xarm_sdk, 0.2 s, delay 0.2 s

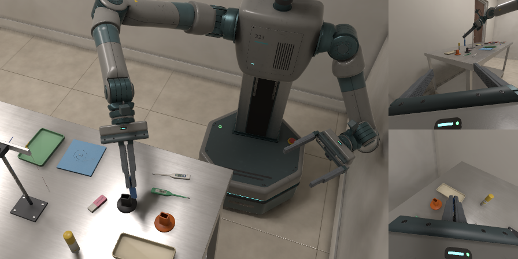R 825 -307 158, 73 34 -59, 42 -91 0, 4. L 567 156 56, 67 -74 -7, -74 -67 6, 128. Camera 1351 -3 1081, -63 -15 -76, -25 97 1
right.set_servo_cartesian([825.4, -306.6, 158.1, -179.7, -53.7, 24.8])
right.set_gripper_position(26)
left.set_servo_cartesian([566.7, 156.3, 56.4, 138.9, -84.5, -6.6])
left.set_gripper_position(850)

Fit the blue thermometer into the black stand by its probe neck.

right.set_servo_cartesian([816.7, -339.9, 147.6, -180.1, -54.0, 29.0])
right.set_gripper_position(1)
left.set_servo_cartesian([566.7, 156.1, 56.5, 138.6, -84.6, -6.3])
